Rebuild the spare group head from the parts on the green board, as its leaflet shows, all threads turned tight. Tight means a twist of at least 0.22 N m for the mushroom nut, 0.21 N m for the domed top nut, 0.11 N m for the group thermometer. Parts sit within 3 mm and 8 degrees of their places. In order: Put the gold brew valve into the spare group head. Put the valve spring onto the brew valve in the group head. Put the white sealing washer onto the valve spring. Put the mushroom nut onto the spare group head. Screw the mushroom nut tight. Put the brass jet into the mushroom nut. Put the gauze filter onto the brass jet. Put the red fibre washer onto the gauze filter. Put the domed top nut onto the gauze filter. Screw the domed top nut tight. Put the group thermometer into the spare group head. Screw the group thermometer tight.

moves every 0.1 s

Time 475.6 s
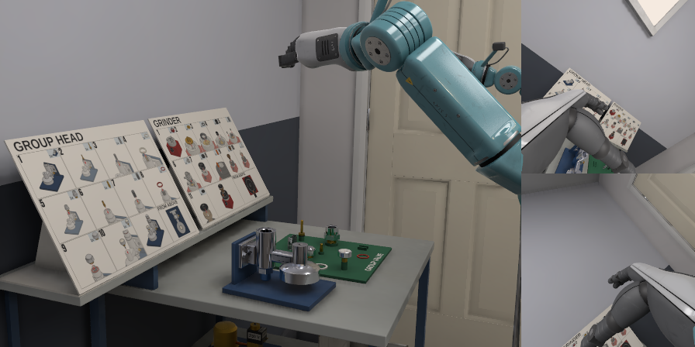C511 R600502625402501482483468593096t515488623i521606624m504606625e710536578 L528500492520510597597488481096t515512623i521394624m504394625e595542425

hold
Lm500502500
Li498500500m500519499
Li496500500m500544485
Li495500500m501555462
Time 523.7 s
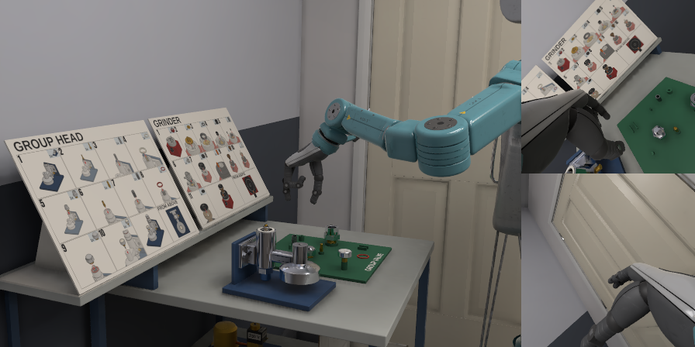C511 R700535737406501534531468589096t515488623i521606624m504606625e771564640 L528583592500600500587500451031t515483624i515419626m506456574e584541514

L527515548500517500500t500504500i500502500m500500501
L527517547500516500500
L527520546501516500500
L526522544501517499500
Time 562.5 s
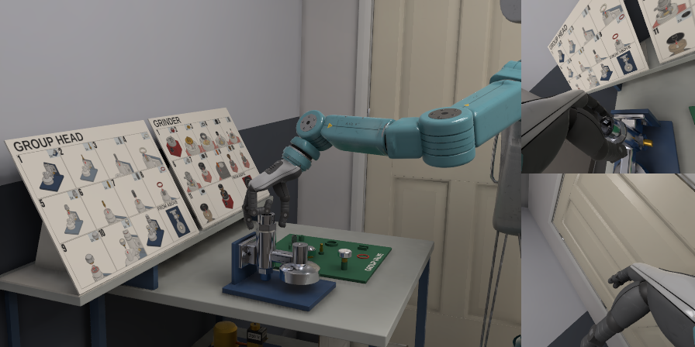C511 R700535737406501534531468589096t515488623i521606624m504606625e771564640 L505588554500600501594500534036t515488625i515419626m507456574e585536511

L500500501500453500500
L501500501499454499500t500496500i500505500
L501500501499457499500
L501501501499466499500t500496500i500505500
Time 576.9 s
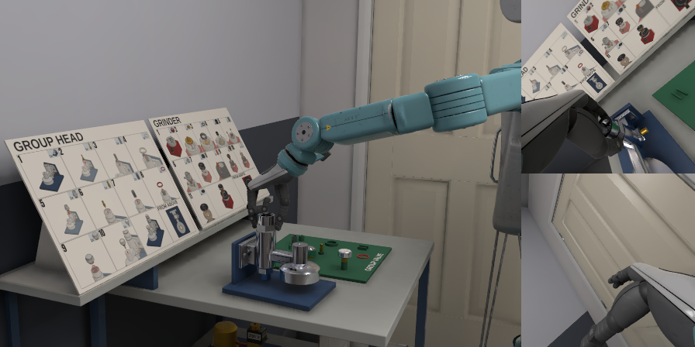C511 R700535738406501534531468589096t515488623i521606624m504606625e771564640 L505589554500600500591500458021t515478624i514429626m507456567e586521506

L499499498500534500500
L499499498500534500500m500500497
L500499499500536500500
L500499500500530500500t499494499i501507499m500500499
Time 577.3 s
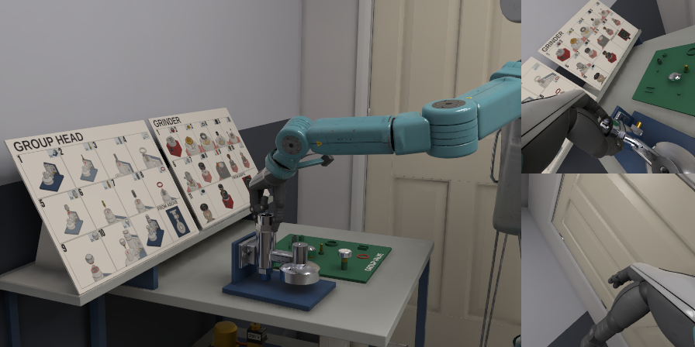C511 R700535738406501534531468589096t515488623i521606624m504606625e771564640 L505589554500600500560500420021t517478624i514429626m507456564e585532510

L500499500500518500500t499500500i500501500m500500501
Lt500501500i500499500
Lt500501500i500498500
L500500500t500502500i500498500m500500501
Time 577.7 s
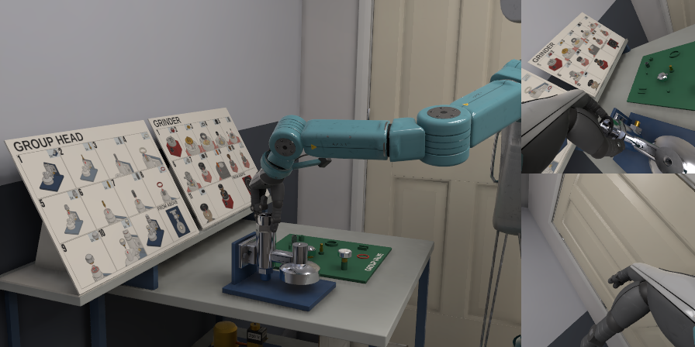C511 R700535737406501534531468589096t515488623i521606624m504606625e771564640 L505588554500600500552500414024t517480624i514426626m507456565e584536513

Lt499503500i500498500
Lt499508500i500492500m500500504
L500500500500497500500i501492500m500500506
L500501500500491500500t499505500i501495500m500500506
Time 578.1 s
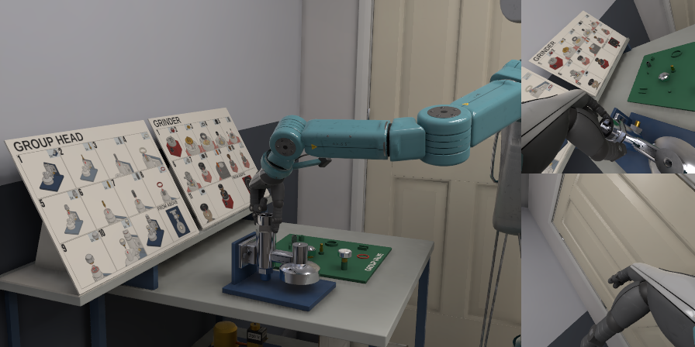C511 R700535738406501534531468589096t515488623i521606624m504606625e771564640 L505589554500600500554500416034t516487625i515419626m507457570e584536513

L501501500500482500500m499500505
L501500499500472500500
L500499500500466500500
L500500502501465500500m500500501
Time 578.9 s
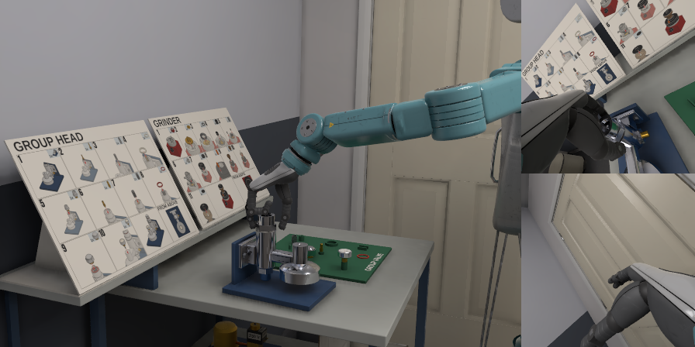C511 R700535737406501534531468589096t515488623i521606624m504606625e771564640 L506589554500600500600500494030t515484625i515423626m506457574e586525507

L498499500500478501500t500496500i500507500
L499500500500489500500t500496500i500507500
L500500500500497500500t500496500i500507500
L500501500500503500500t500496500i500502499
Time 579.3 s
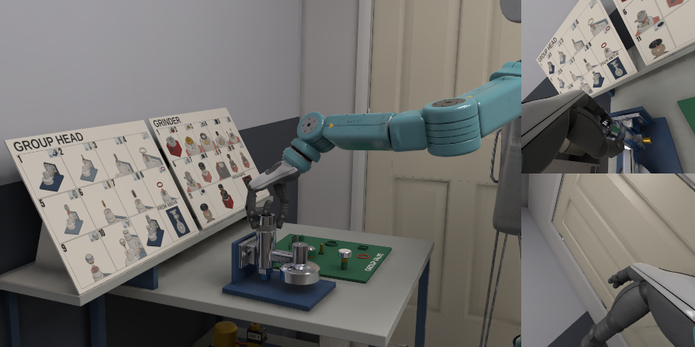C511 R700535737406501534531468589096t515488623i521606624m504606625e771564640 L505589554500600500600500508023t516480625i515428626m506457574e586532509

L501501500500507500500t499496500
L501500500500513500500t499498500i500506499
L500500500500518500500t500495499i501512498m500500499
L500500500500521499500t501491498i502517497m500500497
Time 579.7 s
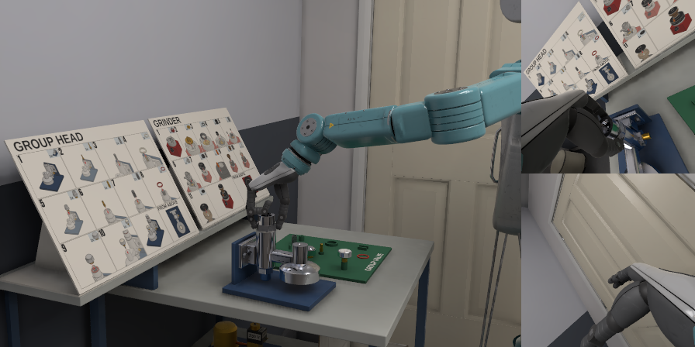C511 R700535737406501534531468589096t515488623i521606624m504606625e771564640 L505589554500600500599500487022t516479625i515429626m506457574e586526507

L501500500500522499500t500489497i502517496
L501500500500519500500m500500497
L501500500500514500500t500490498i502514497m500500498
L500499500500508500500t500496499i501506499m500500499
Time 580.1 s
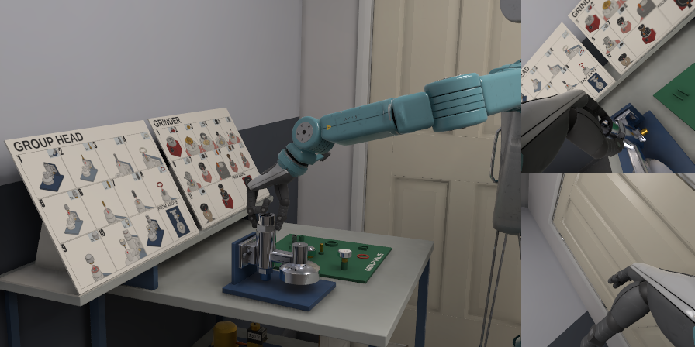C511 R700535738406501534531468589096t515488623i521606624m504606625e771564640 L505589554500600500593500464021t516479624i515429626m506457570e586521506

L500499500500505500500t500500501i500499500m500500501
Lt500501500m500500502
Lt500501500i500498500
Lt500502500i500498500
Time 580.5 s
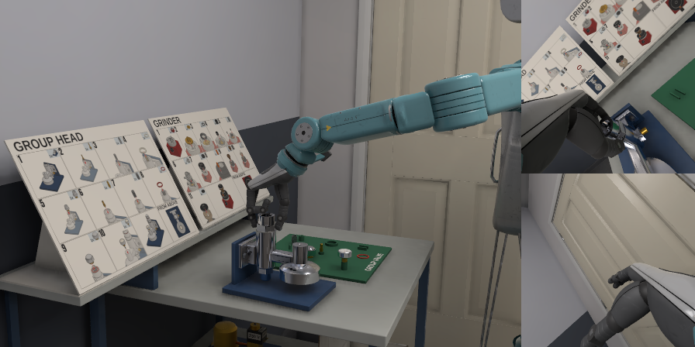C511 R700535737406501534531468589096t515488623i521606624m504606625e771564640 L505589554500600500592500461024t516481624i514427626m506457572e586521506

Lt500504500i500496500
Lt499508500i500491500m500500501
L500500500500497500500t499506500i500493500m500500502
L500500500500491500500
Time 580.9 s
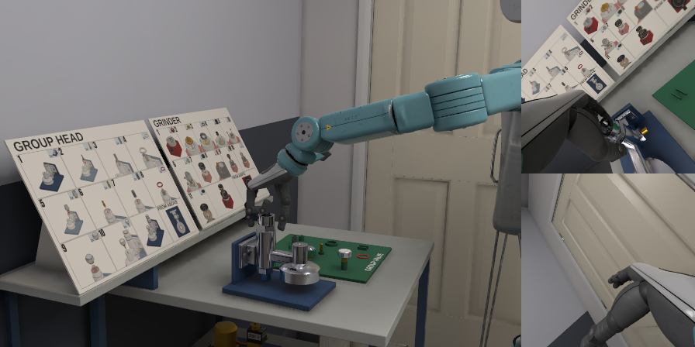C511 R700535737406501534531468589096t515488623i521606624m504606625e771564640 L505589554500600500593500464035t515487625i514419626m506457573e586521506

L501501500500481499500
L501501499500469499500i501500500
L500500499500462500500
L499499500500462501500
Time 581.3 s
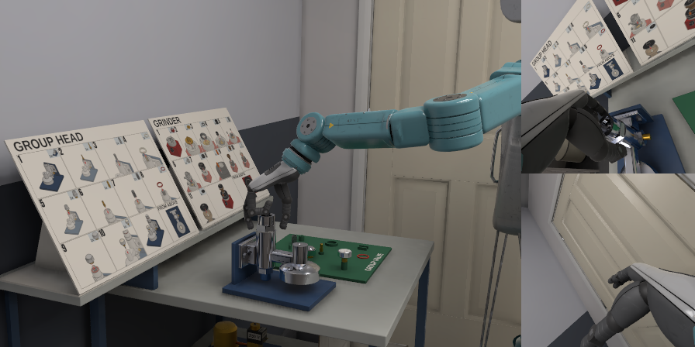C511 R700535737406501534531468589096t515488623i521606624m504606625e771564640 L505589554501600500600499508035t515488625i515419626m506457574e586529508

L500500501500464501500
L500500501500465500500
L500500501499464500500
L500500500499462500500
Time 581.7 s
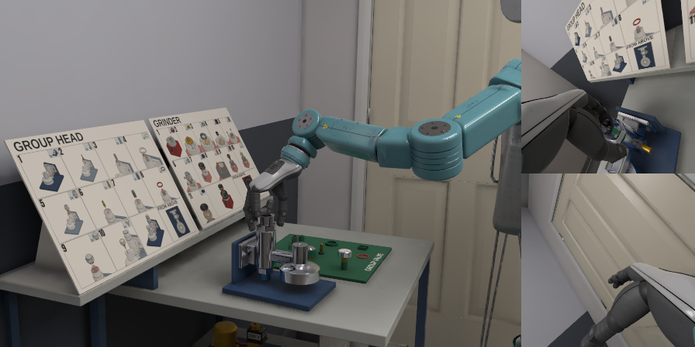C511 R700535737406501534531468589096t515488623i521606624m504606625e771564640 L505588554500600500582500557035t515488625i515419626m506457574e582543518

L500501501499467500500t500495500i500505500
L501501501500477500500
L501501500500488500500i500505500
Lt500496500i500506500
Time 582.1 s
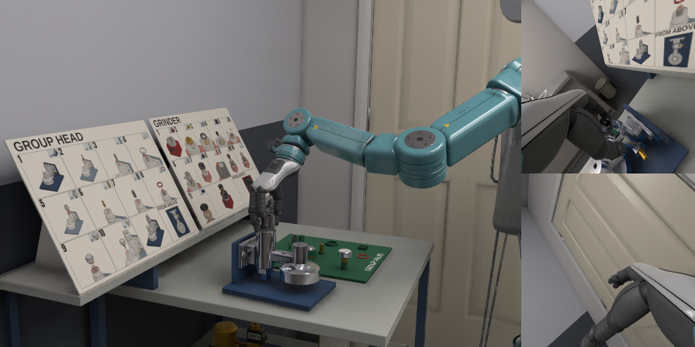C511 R700535737406501534531468589096t515488623i521606624m504606625e771564640 L505589554499600500562500579028t515483625i515424626m506457574e579549528

Lt500496500i500506500
L500500500500502499500t500496500i500506500
Lt500495500i500502500
L500500500500502500500t500495500
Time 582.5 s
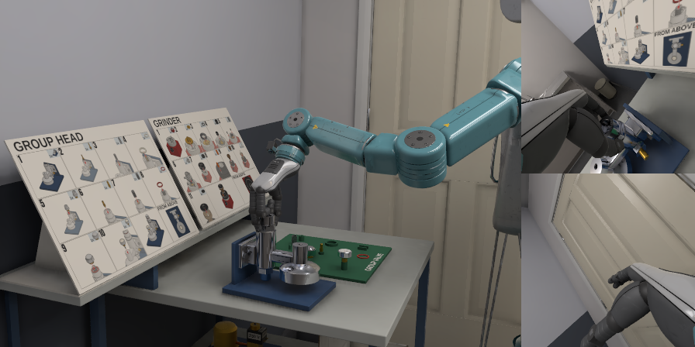C511 R700535737406501534531468589096t515488623i521606624m504606625e771564640 L505589554500600500563500578022t515479625i515427626m506457574e579548528

Lt500495500
Lt500493499i501510498
L500500500500503500500t501478494i503526493m500500498
L500500500500507500500t503465486i505538484m500500497
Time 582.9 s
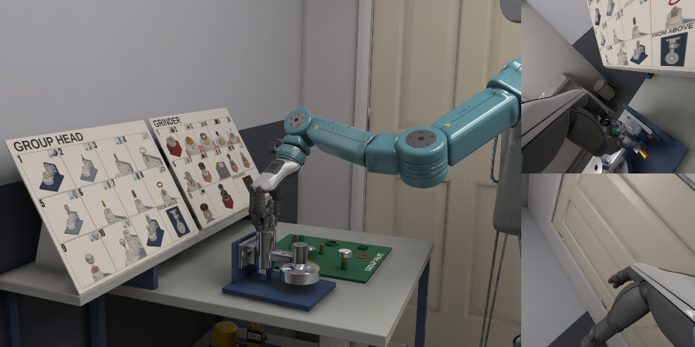C511 R700535737406501534531468589096t515488623i521606624m504606625e771564640 L505589554500600500566500575019t516476625i515429626m506457573e579548527

L500500500500512500500t504461483i506541481m500500497
L500500500500519500500t504460483i506541481m500500497
L500500500500526500500m500500497
L500500500500532500500m500500497e511477470
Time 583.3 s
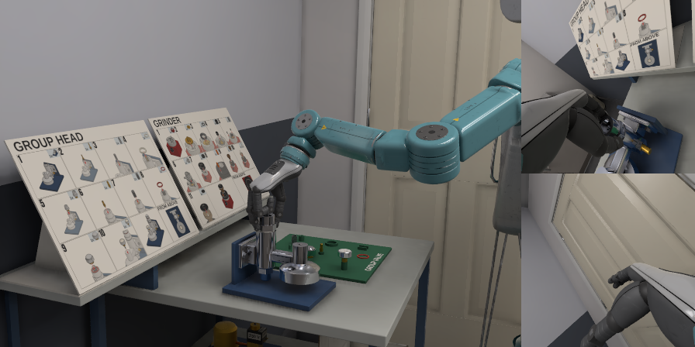C511 R700535738406501534531468589096t515488623i521606624m504606625e771564640 L505589554500600500586500552018t516476624i515430625m506457569e582545520

L500500500500534500500m500500497
L500500500500535500500
L500500500501533500500t501461483m500500497
L500500501501530500500
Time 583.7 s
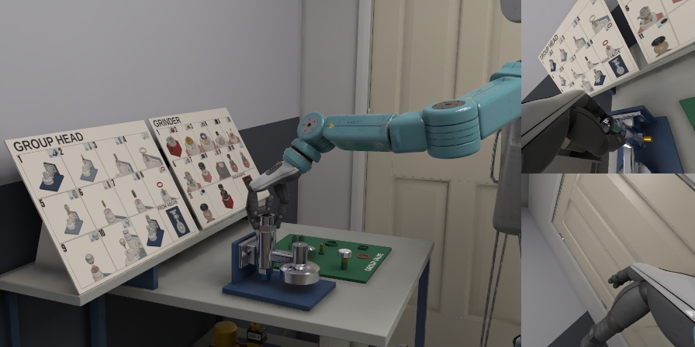C511 R700535737406501534531467589096t515488623i521606624m504606625e771564640 L506589553500600500600500506017t522475624i514430625m506456565e586533509

L500500502501524500500
L500500502500517500500t496462483m500499498
L500499503500510500500
L500499503t492462484i508541481
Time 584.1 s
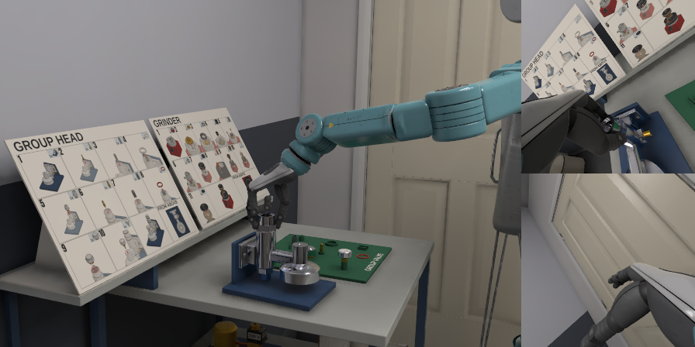C511 R700535737406501534531467589096t515488623i521606624m504606625e771564640 L505589553500600499599500486017t524475624i514430625m506456563e586525507

L500499503501502500500
hold
Lt491462483
Lt496480494i504523493
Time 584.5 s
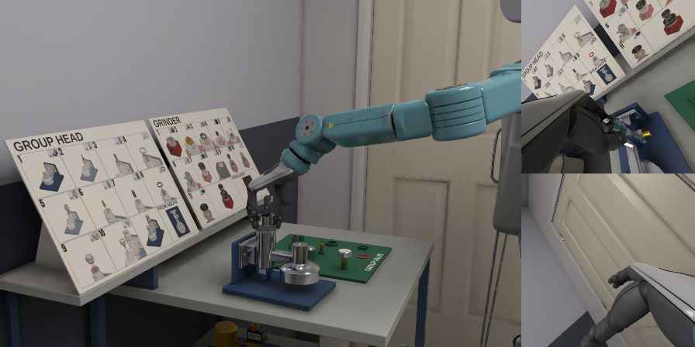C511 R700535737406501534531467589096t515488623i521606624m504606625e771564640 L505589553500600499599500485018t524475624i514430625m506456563e586525507

Lt501500500i500501500
Lt500501500i500499500
Lt500501500i500499500
L500500501t500501500i500499500
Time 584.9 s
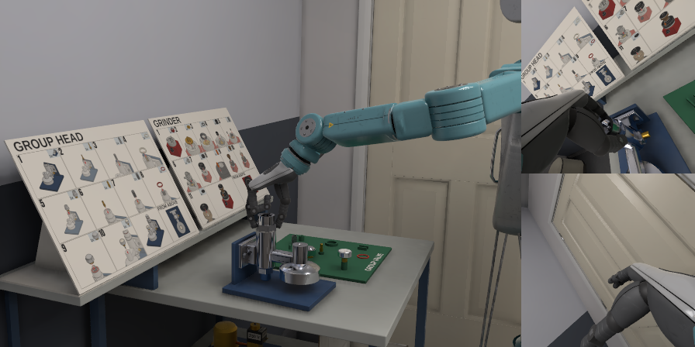C511 R700535738406501534531468589096t515488623i521606624m504606625e771564640 L505588554500600500599500484021t524477624i514426626m506456563e586525507

Lt500502500i500499500
Lt497509500i501493500m500501504
Lt494511500i501488499m500500506
Lt493509500i501491499m500500506
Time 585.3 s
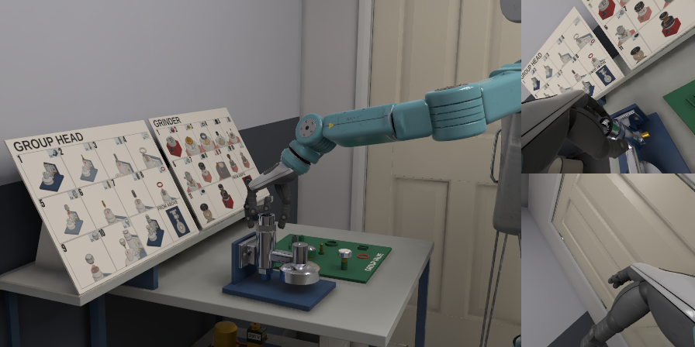C511 R700535738406501534531468589096t515488623i521606624m504606625e771564640 L505589554500600500599500484034t520486624i515417625m506456568e586525507

Li501498500m500500506
Lt496501500i500503500m500501505
Lt498500500
Lm500500502
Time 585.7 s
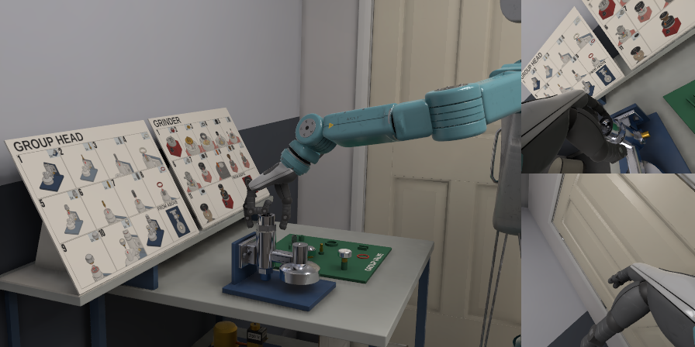C511 R700535737406501534531468589096t515488623i521606624m504606625e771564640 L505589554500600500599500484036t516488624i515419625m506457573e586525507

hold
hold
L500493500
L500485500
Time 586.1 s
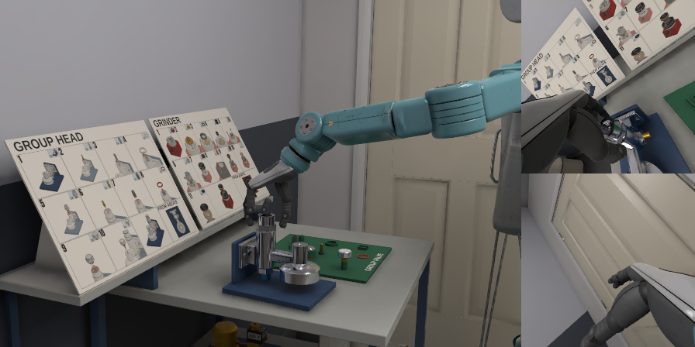C511 R700535737406501534531468589096t515488623i521606624m504606625e771564640 L505587554500600500599500484036t515488624i515419625m506457574e586524507

L500478500
L500475501
L500478501
L500485500
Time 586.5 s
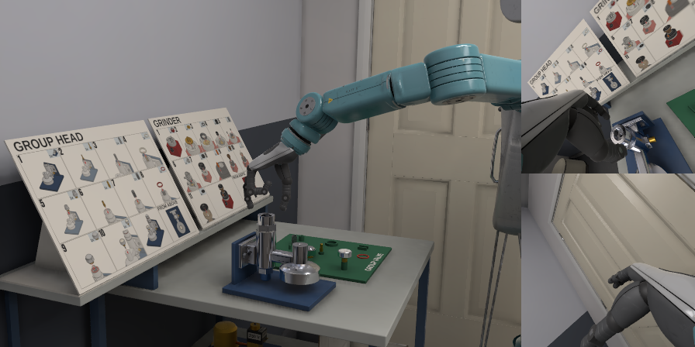C511 R700535738406501534531468589096t515488623i521606624m504606625e771564640 L505578554500600500599500484036t515488624i515419625m506457574e585509508

L500493499
hold
hold
L500499500
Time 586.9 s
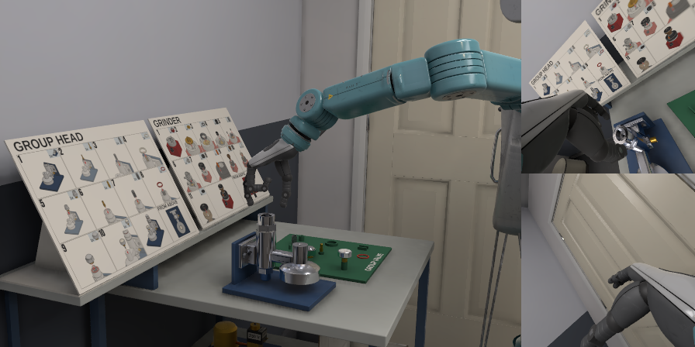C511 R700535738406501534531468589096t515488623i521606624m504606625e771564640 L505576554500600500599500484036t515488624i515419625m506457574e585507508

Lt499502501i500496501
Lt499510501i500488501
Lt500518500i501482500
Lt501520498i501481498
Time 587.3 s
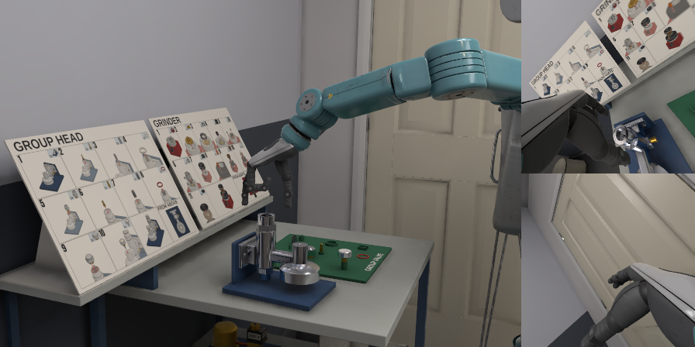C511 R700535737406501534531468589096t515488623i521606624m504606625e771564640 L505576554500600500599500484056t515501625i515404626m506457574e585507508

Lt501515498
Lt500508498i500494498
hold
hold
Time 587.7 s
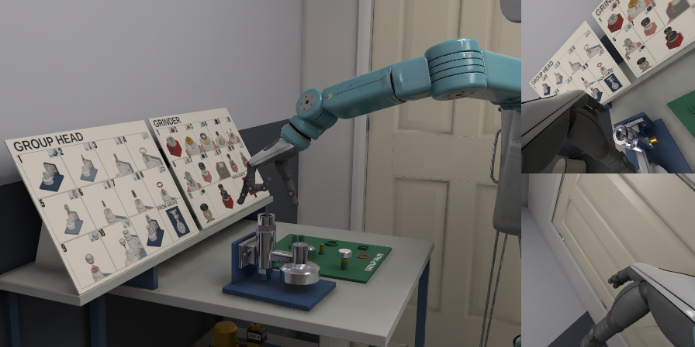C511 R700535737406501534531468589096t515488623i521606624m504606625e771564640 L505576554500600500599500484070t515512623i515398625m506457574e585507508

L504494504503496500500t500498501i500504501
L510489508506490500500t500492501i500508500
L520492516510481500500t500489501i500510500
L530500524514474500500t500487501
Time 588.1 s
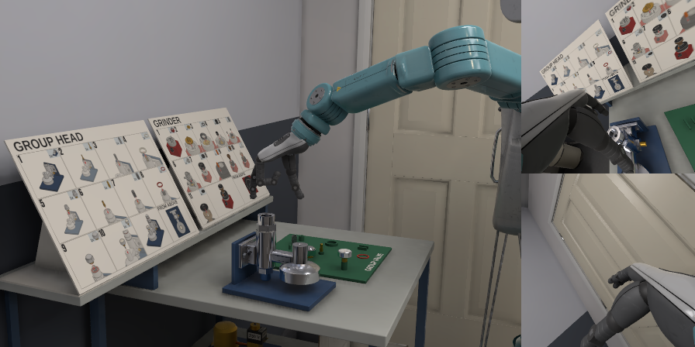C511 R700535738406501534531468589096t515488623i521606624m504606625e771564640 L511574559499599511600500504058t515505624i515408626m506457574e587502507

L536509530516471502500t500490500i500509490
L539516534516470504500t500494499i500511484
L539521535516470505500t500499497i501511483
L538523535516470507500t500495493i501509490
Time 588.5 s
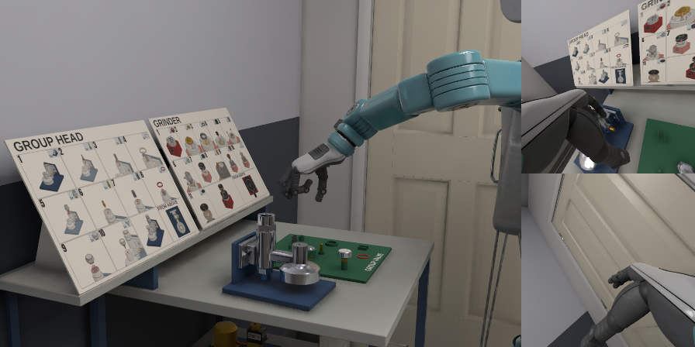C511 R700535738406501534531468589096t515488623i521606624m504606625e771564640 L527580574484594530589501545042t516496624i516422609m506457574e586512506

L536524535514471509500t500490486i501510497
L536526535513471510500t500489484i501511500
L535529536512471511500t501490488i501505500
L533531536510472511500t501491494i501505500
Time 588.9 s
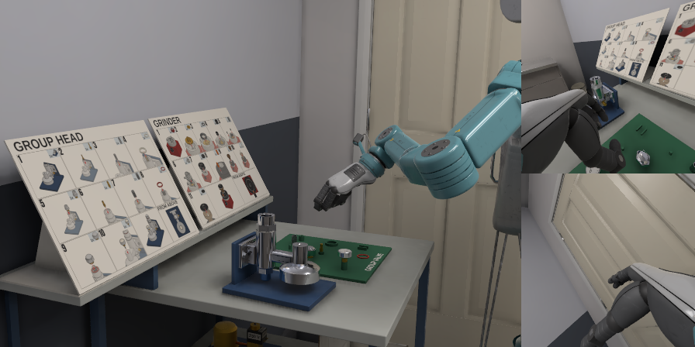C511 R700535737406502534531468589096t515488623i521606624m504606625e771564640 L542591589457583535563500578023t516483608i517432608m506457574e587552518

L527529531507476511500t501490498i500504500
L520525527505480510500t501489499e531558550
L517523522504482509500t500501499i500502499e546556549
L515528521504481509500t500501500i500501500e551547551
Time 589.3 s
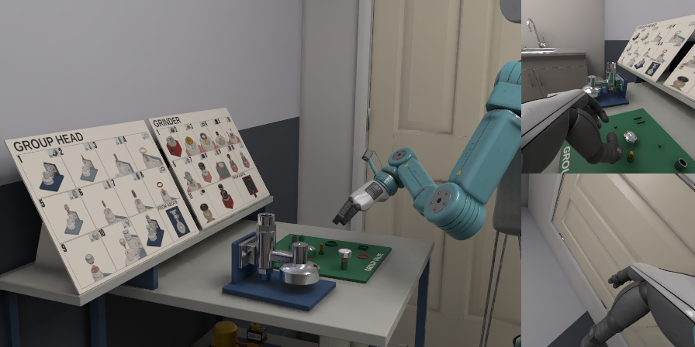C511 R700535737406502534531468589096t515488623i521606624m504606625e771564640 L549601599437573525537500593014t517475606i518436608m506457574e600578540

L512534524503479511500t500499500e549535556
L506532521502482510500t500497500e540523550
L499525513501489507500t501496500e527512533
L496515505t500499500i500502499e513505516
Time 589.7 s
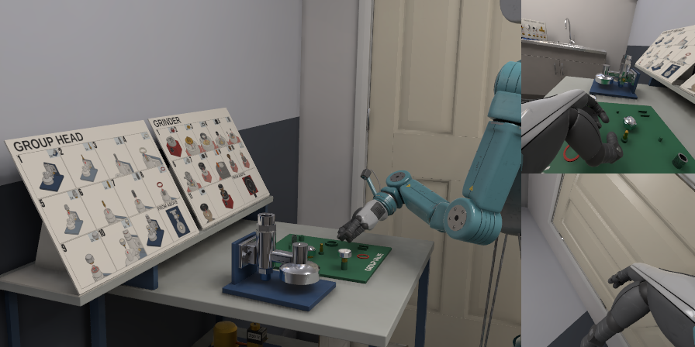C511 R700535738406501534531468589096t515488623i521606624m504606625e771564640 L550613606424564512516500599011t517472606i518436608m506457574e617589559

L497506502t501496499i501505498m500500498e505501505
Lt500499500i500501500m500500501
L500500500t500499500i500498500m500500501
hold
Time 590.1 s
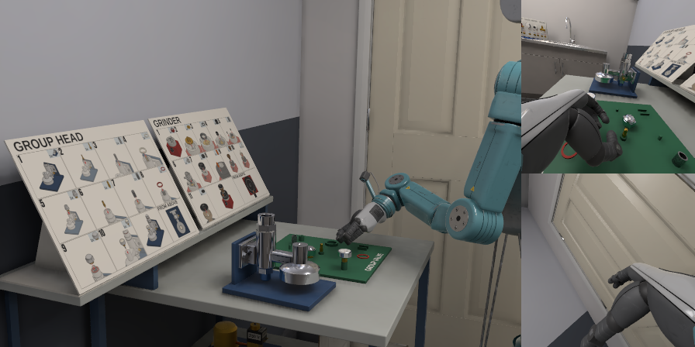C511 R700535738406501534531468589096t515488623i521606624m504606625e771564640 L550614606424564512516500599009t517471606i518437607m506457574e618589561

L495503500i500498500
L488507501
L484509502
L484509502
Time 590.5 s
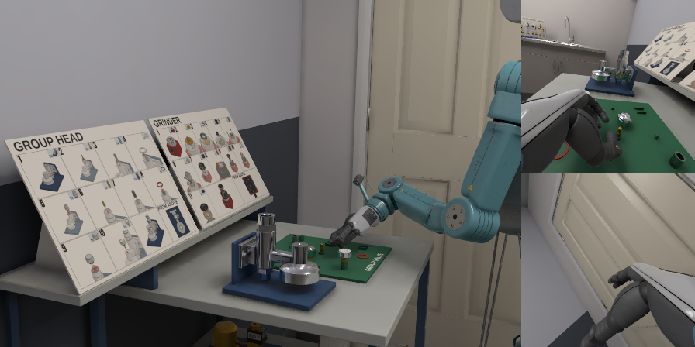C511 R700535737406501534531468589096t515488623i521606624m504606625e771564640 L545617607424564512516500599009t517471606i518436607m506457574e617588562

L486508501
L488506501
L490505501t500495500i500504500
L492505501
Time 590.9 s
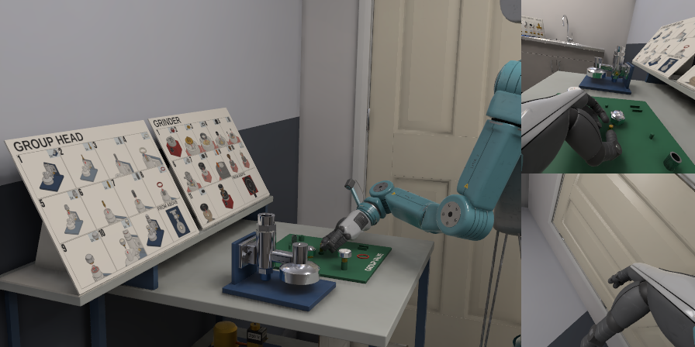C511 R700535737406501534531468589096t515488623i521606624m504606625e771564640 L540619607424564512516500599007t517468606i518438608m506457574e615588564

L494504500i500505500
Li500505500
Lt500499500i500505500
Lt500498500i500505500
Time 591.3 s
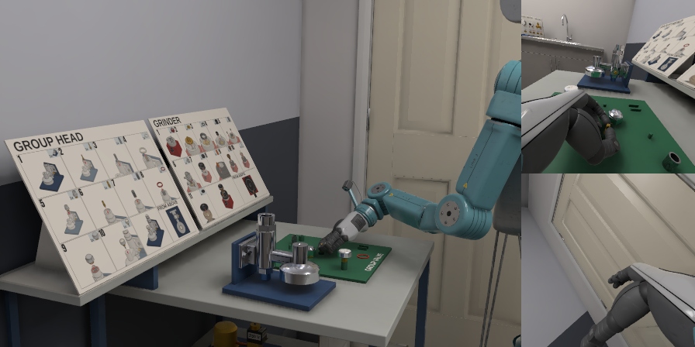C511 R700535737406501534531468589096t515488623i521606624m504606625e771564640 L539620607424564512516500599000t517465606i518443608m506457574e614587565

Lt500498500i500505500
Lt500497500i500505500
Lt500500499i500501499
Lt501498498i501502498m500500497
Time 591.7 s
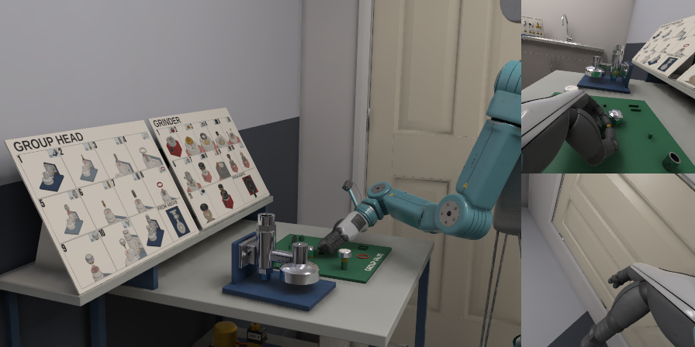C511 R700535737406501534531468589096t515488623i521606624m504606625e771564640 L539620607424564512516500599000t517465607i519446608m506457574e614587565

hold
L500496501t501496498i501504498m500500497
L500489501m500500497
L499480499t500497499m500500497
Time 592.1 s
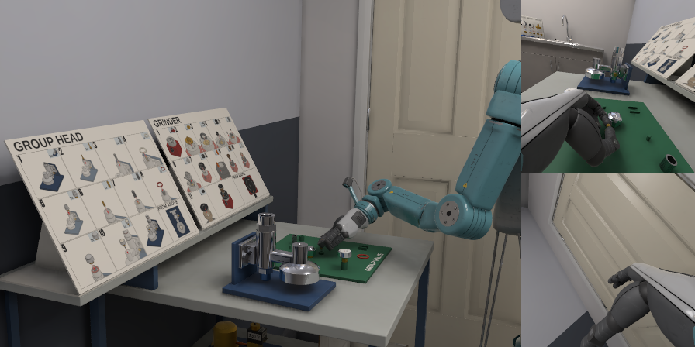C511 R700535738406501534531468589096t515488623i521606624m504606625e771564640 L539617608424564512516500599000t518464606i519446608m507456570e614587565

L497473495m500500497e501501498
L493467489m500500497e501501495
L487462481e501500492
L481461472500501500500m500500497e501500490
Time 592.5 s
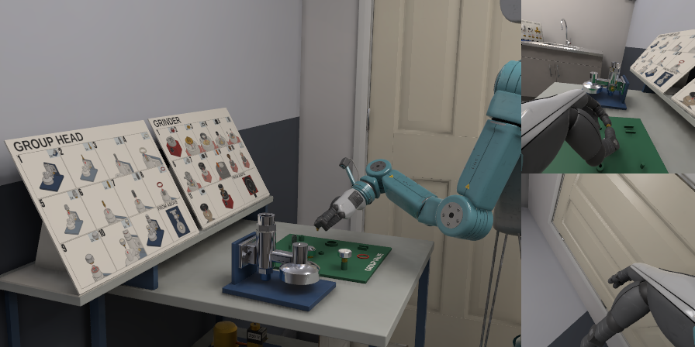C511 R700535738406501534531468589096t515488623i521606624m504606625e771564640 L535602602425565513516500599000t518464606i519446608m507456567e614587562

L478465466e500500488
L477468463500501501500
L475471461
L474475460500501500500
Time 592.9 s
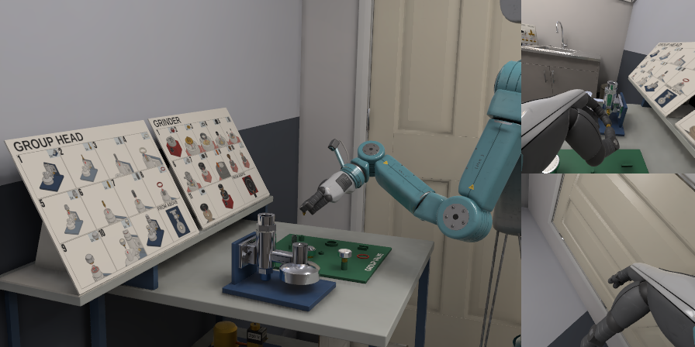C511 R700535737406501534531468589096t515488623i521606624m504606625e771564640 L525589586425564514518500598000t518464606i519446608m507456565e611586555

L473477459500501500500e485490473
L473479458500501501500e485489472
L472481457500501501500e487488473
L473484457500501500500e489488476
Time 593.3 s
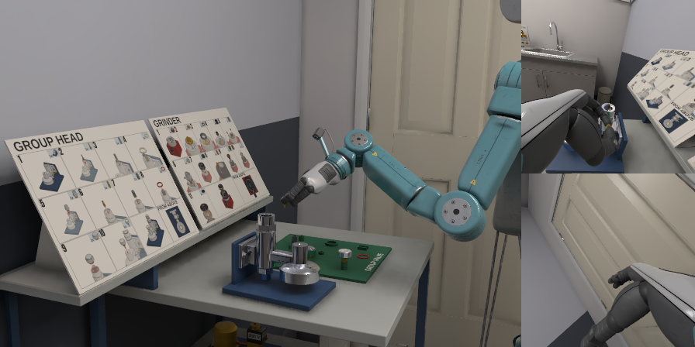C511 R700535737406501534531468589096t515488623i521606624m504606625e771564640 L513581568425564515520500598000t518464606i519446608m507456565e605582544

L474487458499501500500e491488477
L477493464499501500500e494490481
L483499475500501500500e497493487
L491502485
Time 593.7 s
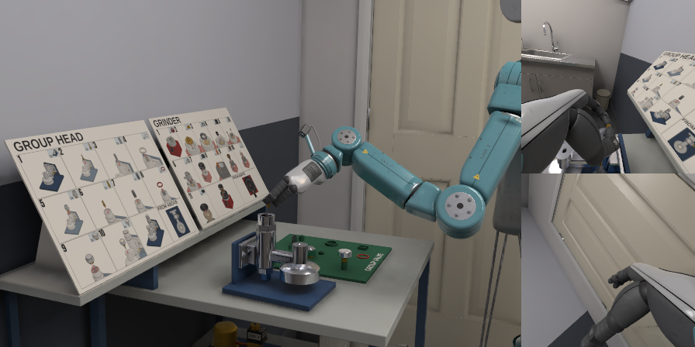C511 R700535737406501534531467589096t515488623i521606624m504606625e771564640 L504578555425564517521500598000t518464606i519446608m507456565e602577537

L497502494
hold
hold
L500505500
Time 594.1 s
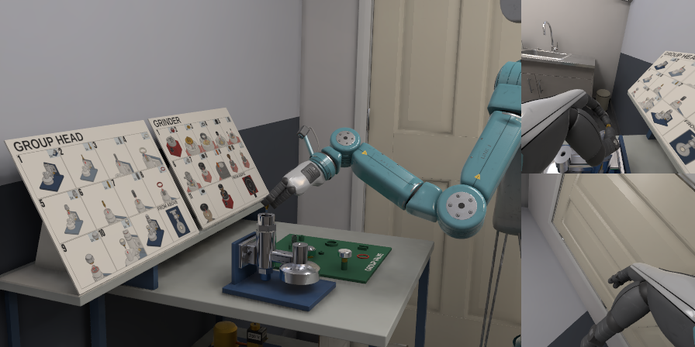C511 R700535738406501534531468589096t515488623i521606624m504606625e771564640 L504579554425564516521500598000t518464606i519446608m507456565e602577536

L499509500
L500511500
L500511500
L500510500
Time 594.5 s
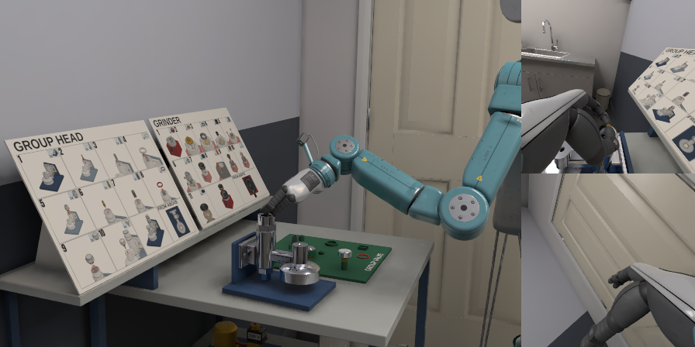C511 R700535737406501534531468589096t515488623i521606624m504606625e771564640 L504583554425564516521500598000t518464606i519446608m507456565e604578536

L500508500
hold
hold
hold
